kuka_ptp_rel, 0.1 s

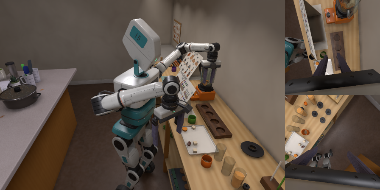R joints 146 52 -121 84 -60 109 -127, 430 -359 361, 0 0 -100, -42 -91 0, 128. L joints 146 54 -126 89 -61 102 -26, 435 362 321, 0 1 -100, 81 59 0, 40. Torso joints 388. Base. Camera 651 -913 932, -46 73 -51, 85 52 -2

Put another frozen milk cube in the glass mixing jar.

L: PTP_REL {A1 -1.91, A2 -1.42, A3 0.52, A4 1.79, A5 0.28, A6 -2.64, A7 2.55}
L: GRIP(43.1)
